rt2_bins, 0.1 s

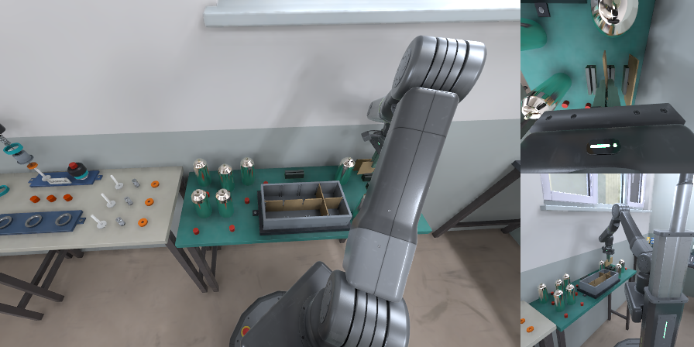R 619 227 106, 0 1 -100, 53 85 1, 2. Base. Camera -116 60 745, 43 50 -75, 76 -65 0

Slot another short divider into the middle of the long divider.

0 117 130 137 129 127 143 255 128 128 128
